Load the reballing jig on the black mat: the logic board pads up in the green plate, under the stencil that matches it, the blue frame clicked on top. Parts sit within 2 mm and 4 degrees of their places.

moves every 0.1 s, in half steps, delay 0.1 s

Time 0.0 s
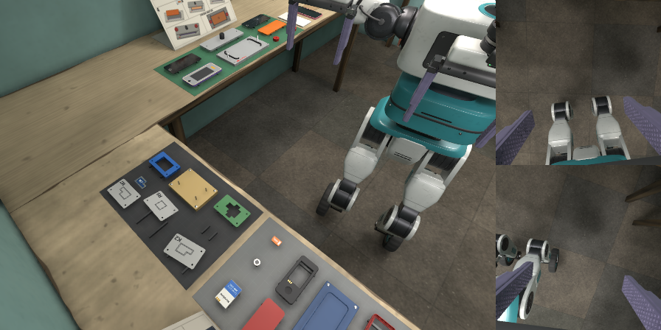C552 R543603426500600500416500554128e536566494 L599603353500600500416500554128e667552326

hold
B504500496
B515500485
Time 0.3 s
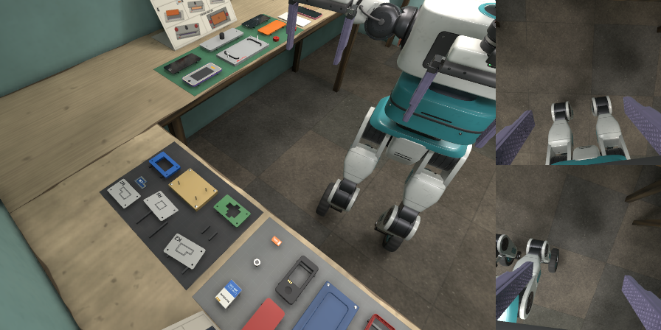C552 R543603426500600500416500554128e536566494 L598603353500600500416500554128e667552326

B529499470
B542498457
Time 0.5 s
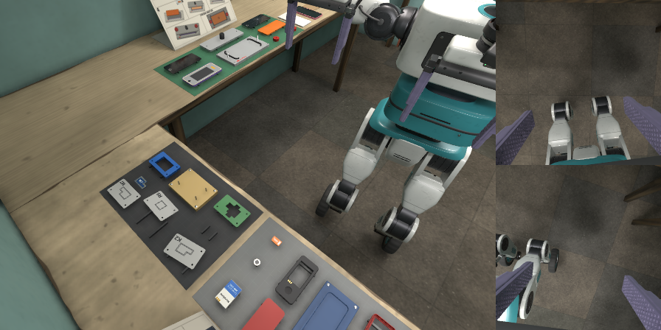C552 R541603426500600500417500556128e536566494 L595603351500600499417500556128e664551324

R496502498 L496502498 B552498447
B558497441
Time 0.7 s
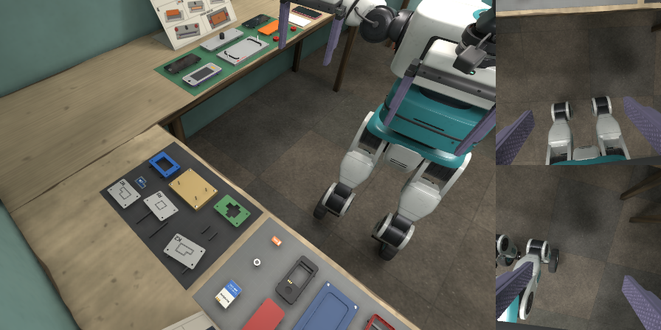C552 R533603426500600500423500564128e535566494 L580603346500600500423500564128e645551312

R500500502 B560497439
B557497442
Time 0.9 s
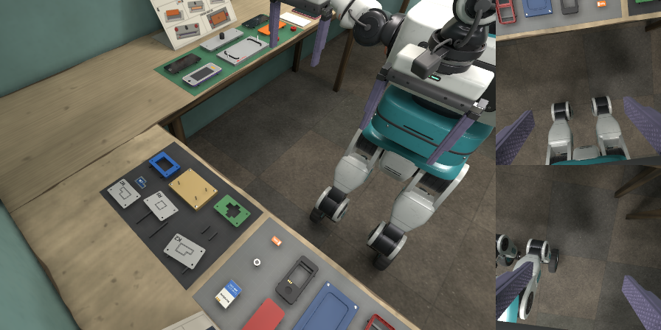C552 R528603426500600500428500569128e534566494 L568603343500600500428500569128e635551307

B551497448
B541498457
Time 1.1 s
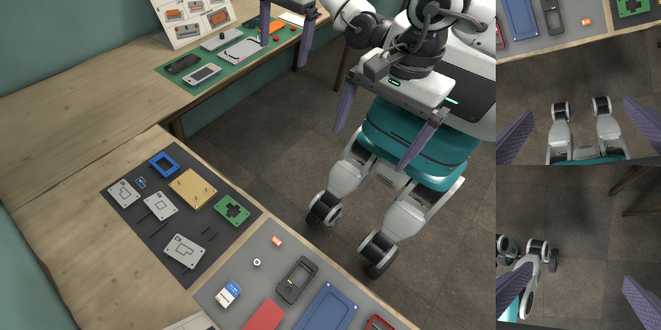C552 R520603427500600500434500575128e533567494 L554603341500600500434500575128e617551298

R500500500 B529499469
B515500484
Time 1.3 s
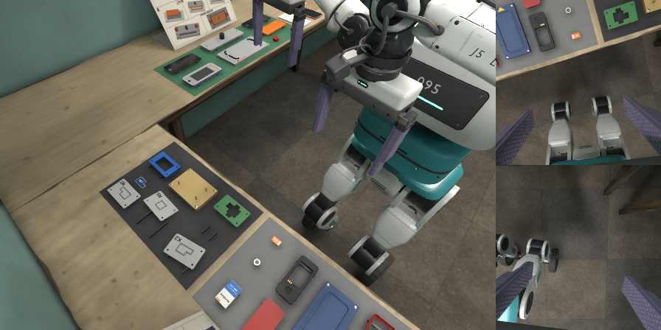C552 R516603428500600500439500579128e533567495 L544603340500600500439500579128e602551293

B505500500
R504498500 B503500516
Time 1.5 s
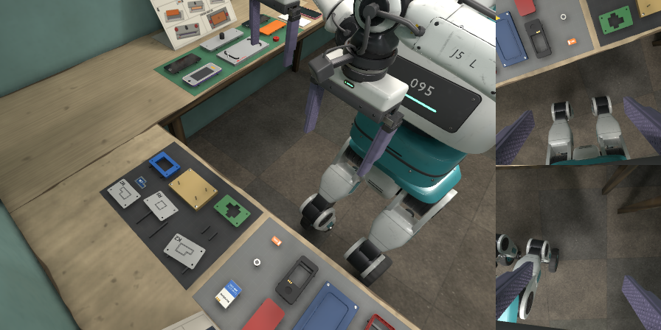C552 R514603428500600500440500580128e532566495 L541603340500600500440500580128e596552291

B508500530
L498502496 B514500543
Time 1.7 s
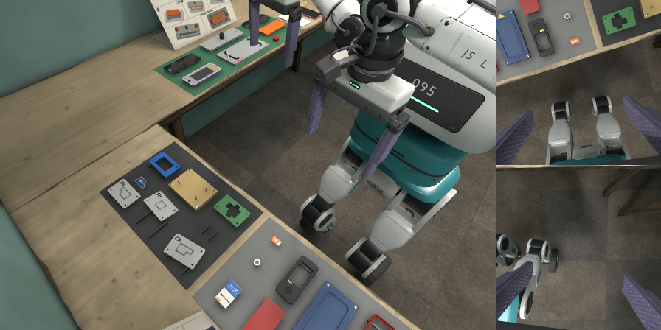C552 R512603423500600500436500577128e527566490 L543603336500600499437500577128e600551289

R496502496 L499502494 B518501555
B521501564
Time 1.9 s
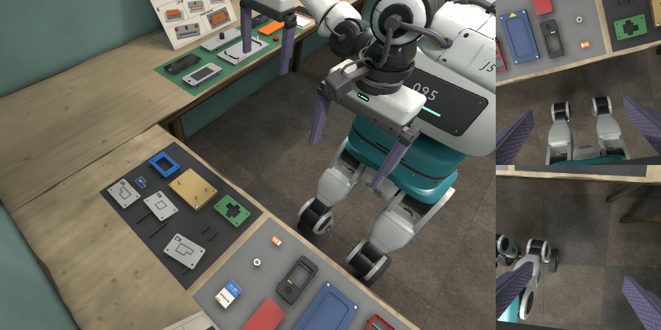C552 R508603415500600500432500573128e522566485 L544603330500600500432500574128e602551288

R502498498 B523502570
B524502572
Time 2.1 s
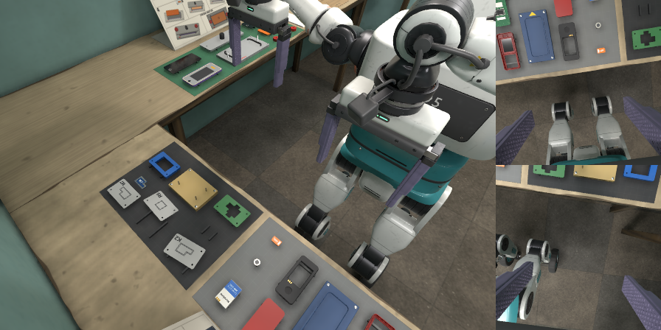C552 R503603400500600500425500566128e510566473 L547603319500600500425500566128e609552284

R500500498 B523502572
B522501569
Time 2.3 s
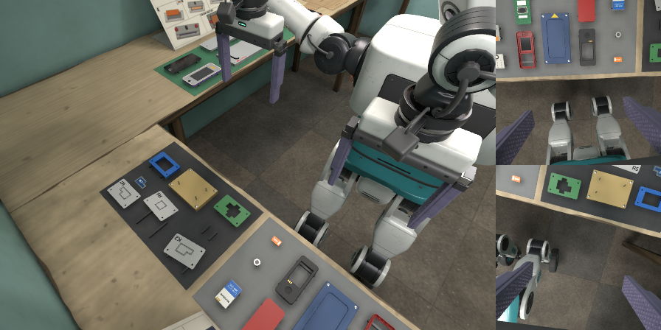C552 R498603379500600500416500555128e493565448 L553603306500600500417500555128e622552278

B520501563
B517501553
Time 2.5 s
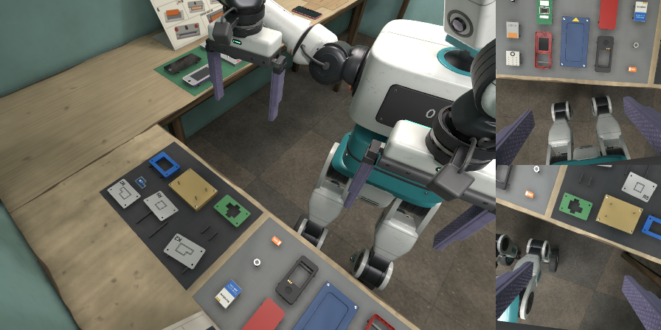C552 R497603368500600500413500548128e488565440 L557603299500600500413500549128e626552277

R500500502 B513501541
B509500528
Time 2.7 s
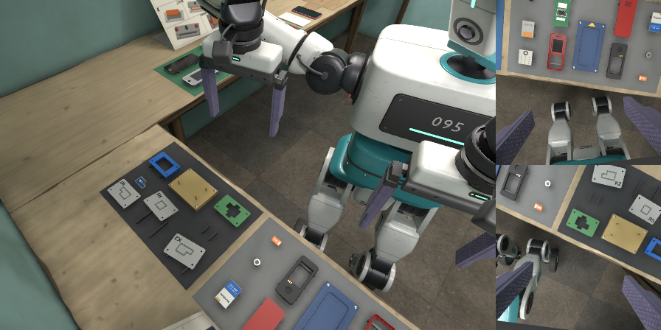C552 R496603356500600500409500542128e482565426 L562603292500600500409500542128e632552275

L498500502 B504500514
R498500504
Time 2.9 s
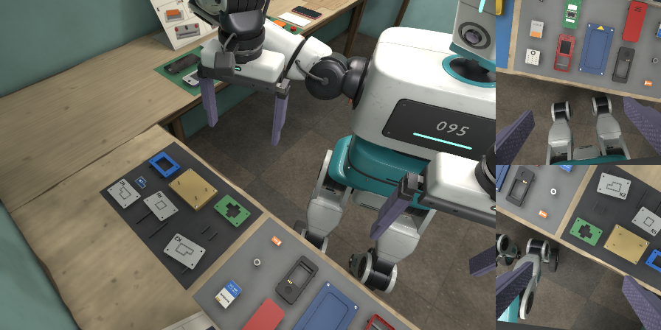C552 R496603351500600500408500538128e478566417 L564603289500600500408500538128e637552275

hold
hold
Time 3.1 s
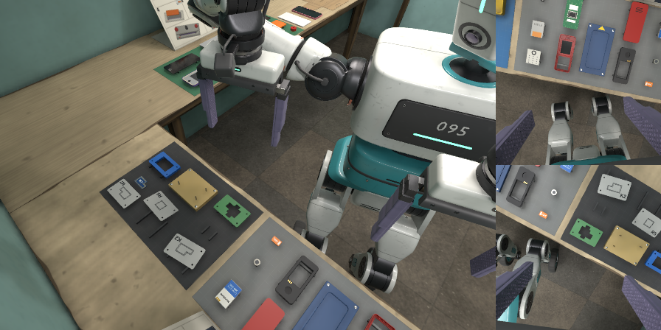C552 R496603352500600500408500538128e478566417 L564603289500600500408500538128e637552275

hold
R498520496500500500478e498508504
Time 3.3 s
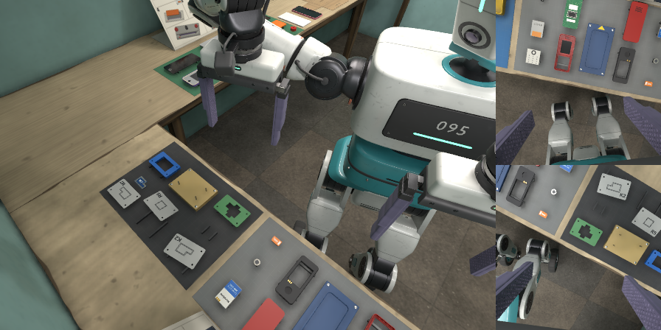C552 R496603352500600500408500538128e478566418 L564603289500600500408500539128e636552275

R493542495500502500500e499514506
R489568489500508500500e501514512
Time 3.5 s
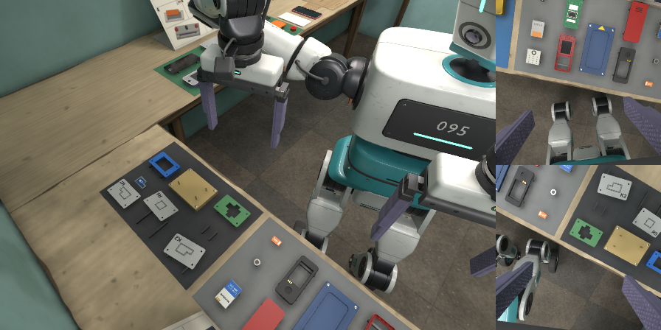C552 R496606351500600500408500538128e478567418 L564603289500600500408500539128e636552275

R486588485500514500500e504512516
R484600485500518500500e499520512
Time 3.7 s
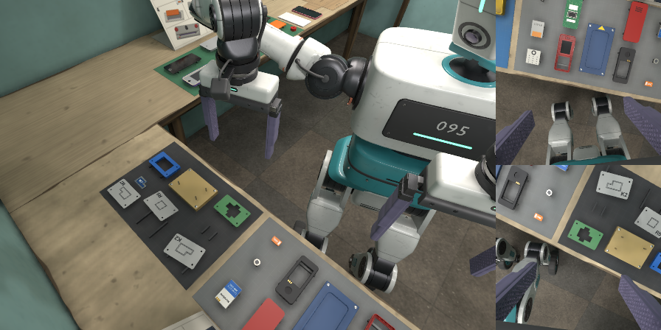C552 R494617349500600501410500544106e478569420 L564603289500600500408500539128e636552275

R484602485498520500500e497524506
R484602484498520502500e496514498
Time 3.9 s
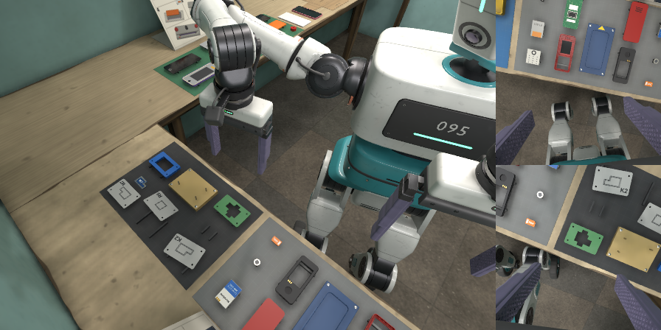C552 R493626348501600501413500548106e478570420 L564603289500600500408500539128e636552275

R484602484498518502500
R484602484500518500500
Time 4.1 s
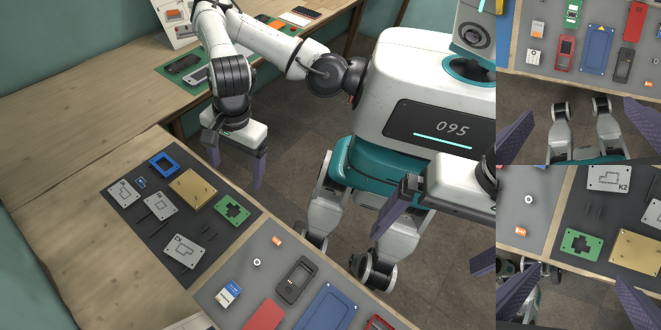C552 R491637347500600500416500555106e477572420 L564603289500600500408500539128e636552275

R484602484498518500500
R484600485498518502500
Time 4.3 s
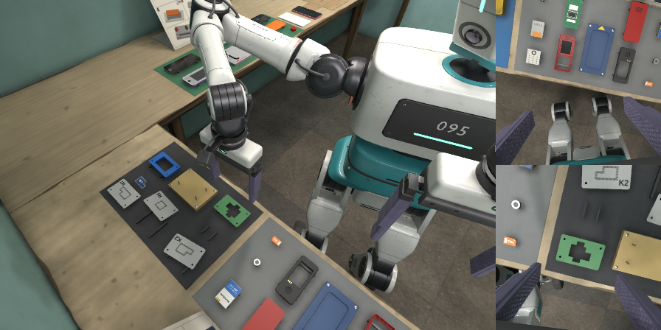C552 R490648345501600501420500560106e476574419 L564603289500600500408500539128e636552275

R489590489498516502500
R493568493
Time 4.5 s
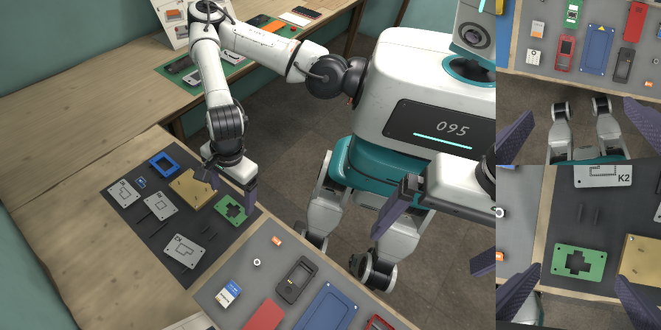C552 R488659343500600500424500565106e474578416 L564603289500600500408500539128e636552275

R498546496
R498522498500502500500
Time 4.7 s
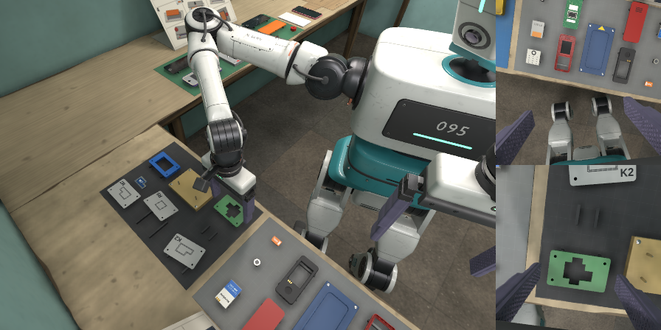C552 R488667343500600500426500567106e472582414 L564603289500600500408500539128e636552275

hold
R500500500
